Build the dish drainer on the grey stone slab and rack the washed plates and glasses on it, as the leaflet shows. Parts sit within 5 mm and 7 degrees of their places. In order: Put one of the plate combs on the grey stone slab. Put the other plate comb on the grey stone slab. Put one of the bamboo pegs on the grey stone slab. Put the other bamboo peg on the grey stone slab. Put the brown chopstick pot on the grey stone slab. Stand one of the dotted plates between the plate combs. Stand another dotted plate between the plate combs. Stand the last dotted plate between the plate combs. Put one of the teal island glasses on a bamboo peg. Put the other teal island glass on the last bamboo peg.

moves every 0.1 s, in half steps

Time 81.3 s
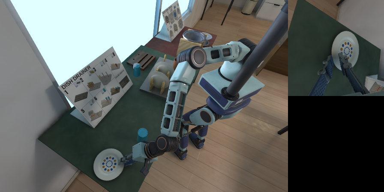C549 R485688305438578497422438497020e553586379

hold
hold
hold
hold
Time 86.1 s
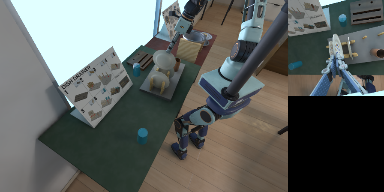C549 R542616440469595495536516592003e644534478

R503524503
hold
hold
hold
R502508501494498504500
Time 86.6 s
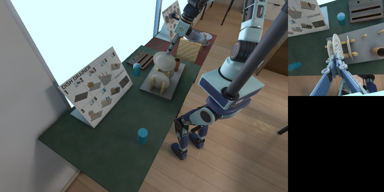C549 R542618440470595495537516591003e643534478

R503518499489496507500
R504524499490498505500
R503528499495498502500
R501534498
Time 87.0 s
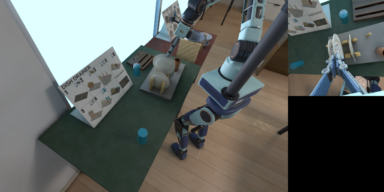C549 R543623440467594489534523591003e645539482

R500540500
R500550500
R502558501
R502554501
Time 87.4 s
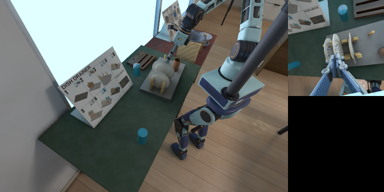C549 R543633440467594489534523591003e642539482

R502544501
R503534499e485508507
R503524499498500499500e490508509
R500518500e490502503
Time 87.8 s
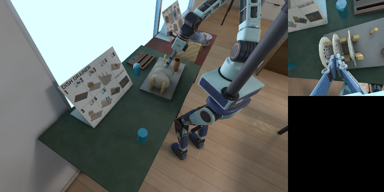C549 R543643440467594488534524591003e638540484

R500512500e494500500
R500506500e498500499
Re500498500
hold
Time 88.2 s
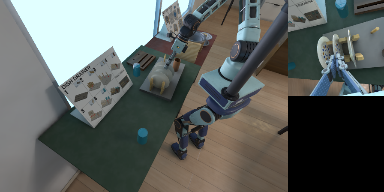C549 R543645440467594488534524591003e637540484

hold
R500500500500500500514
hold
hold
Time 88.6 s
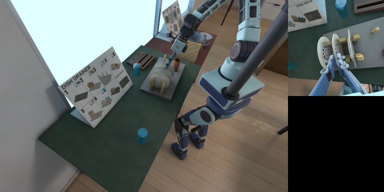C549 R543645440467594488534524591014e637540484

hold
hold
hold
R504478499
R507456498501498503500
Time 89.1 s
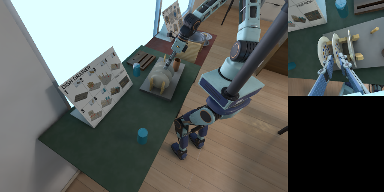C549 R543643440467594488534524591020e638539483

R501444485501494503500
R489444466501490503540
R473458439503488503540
R464478415504484506540
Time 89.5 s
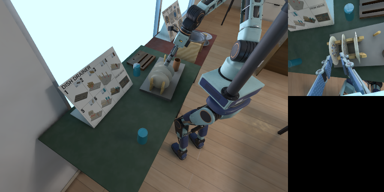C549 R541631433466593487528523593034e638537481

R463496402504480508540e424476475
R463508402503478510537
R463516402503476510500
R461520401505474510500
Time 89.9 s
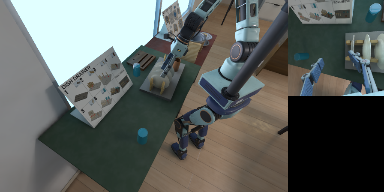C549 R533632411462591485511521597084e620531473

R461522401504472512500
R463522402504472512500
R463522402504472512500e417496441
R461522401506472513500e416504443
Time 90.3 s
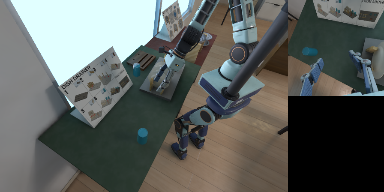C549 R524638389459589481489516598084e601528460

R461520401506474513500e418512444
R461520401506474513500e419520446
R461522401504474512500e419530448
R461522401504476512500e423536447
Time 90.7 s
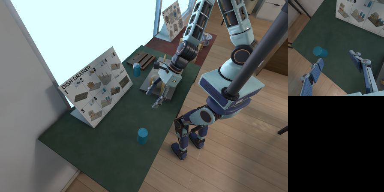C549 R516643367455586477469509594084e582532448

R462524404504478512500e426542444
R462530404504480512500e429546443
R465540413503484510500e431552444
R469550425503486510500e438556448
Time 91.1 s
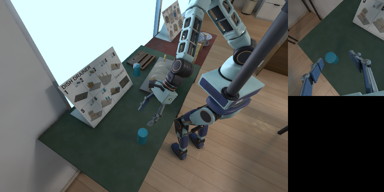C549 R508650346453584473454503589084e566542435

R481552453502488507500
R490546475501492504500
R494528492
hold
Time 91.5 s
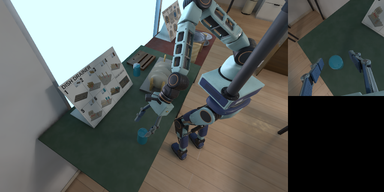C549 R506659339452583471449500586084e559550429

hold
hold
R503522492
R505544485
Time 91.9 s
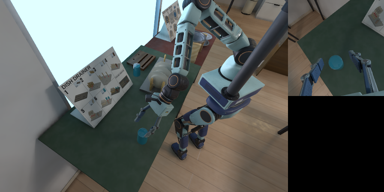C549 R506661339452583471449500586084e558552429

R502556488
R501558496
R500548500
R500534500
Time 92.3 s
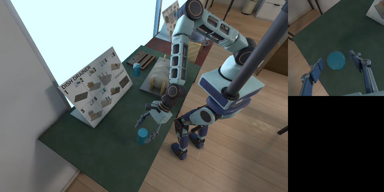C549 R506672337452583471449500586084e553561427

R502524501
R500516500
R500508500
hold
